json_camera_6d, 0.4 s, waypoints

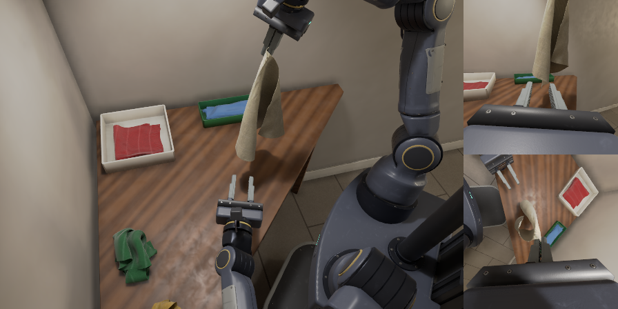R 83 -239 756, -25 53 81, -83 -55 10, 2. L 28 71 868, 9 -78 62, 99 10 -3, 34. Base. Camera 889, 4 -62 -78
{"right": {"position": [0.083, -0.239, 0.756], "rotation": [-0.497, 0.647, -0.578, -0.831, -0.546, 0.105], "gripper": 0.002}, "left": {"position": [0.028, 0.071, 0.868], "rotation": [0.038, -0.616, -0.787, 0.995, 0.098, -0.029], "gripper": 0.034}, "base": [0.000, 0.000, 0.000]}

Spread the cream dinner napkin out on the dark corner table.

{"right": {"position": [0.085, -0.239, 0.757], "rotation": [-0.530, 0.774, -0.346, -0.828, -0.561, 0.014], "gripper": 0.003}, "left": {"position": [0.028, 0.071, 0.868], "rotation": [0.038, -0.616, -0.787, 0.995, 0.098, -0.029], "gripper": 0.034}, "base": [0.000, 0.000, 0.000]}
